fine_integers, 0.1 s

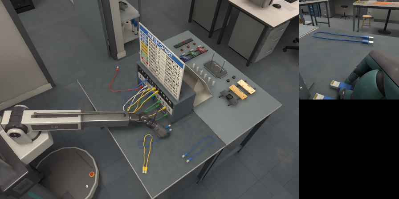R 714 -595 15, 58 -14 -80, -24 -97 0, 0, tips 18 38 122, 16 60 122, 6 33 78, -8 29 71, -16 30 61. Base. Camera 76 -991 1400, 44 40 -80, 67 -75 0
71386,-59532,1510,28949,-3527,9592,0,1767,3790,12194,1598,6041,12192,647,3251,7834,-821,2920,7089,-1632,3050,6119,0,0,0

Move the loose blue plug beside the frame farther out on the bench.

71376,-59623,3540,28940,-3536,9581,0,1767,5988,11145,1998,3740,11341,649,3147,7433,-822,2820,6686,-1640,3048,5842,-4,-10,1
